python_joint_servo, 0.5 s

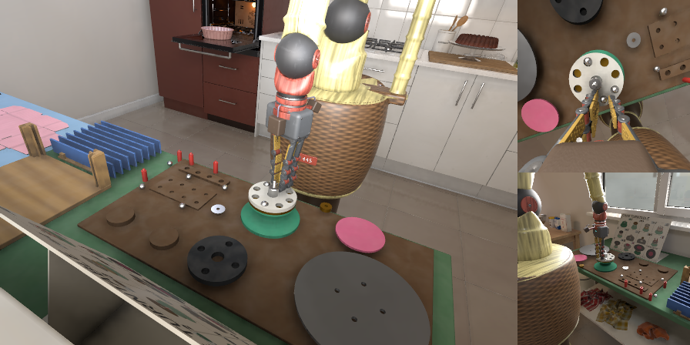R joints 1 7 41 113 1 18 19, 428 -3 100, 1 1 -100, -36 -93 -1, 21. Torso joints 250. Camera 998 178 483, -78 -33 -53, -43 90 7
arm.servo_j([0.015, 0.131, 0.722, 1.974, 0.023, 0.306, 0.328])
arm.gripper.move(0.021)
torso.move(0.250)

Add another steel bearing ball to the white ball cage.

arm.servo_j([0.040, 0.079, 0.684, 1.996, 0.017, 0.375, 0.336])
